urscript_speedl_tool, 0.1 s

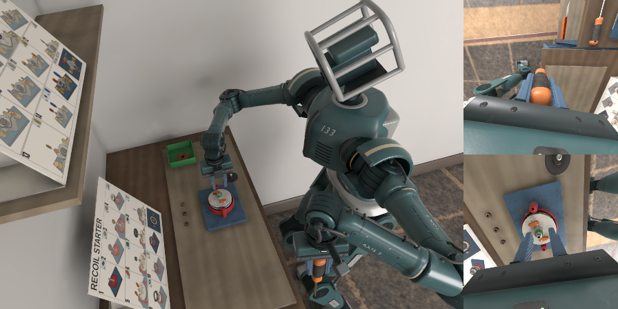R -135 909 851, -1 100 0, 97 1 25, 32. L 132 747 408, 2 100 -3, -100 2 -4, 29. Base. Camera 1030, -6 67 74, 100 10 0

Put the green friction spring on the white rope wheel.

speedl(in_tool([0.170, 0.091, 0.039, 0.00, 0.00, 0.00]), a=5) # right
rq_move(174) # right
speedl(in_tool([0.000, 0.000, 0.000, 0.00, 0.00, 0.00]), a=5) # left
rq_move(254) # left
set_base([0.000, 0.000, 0.00])
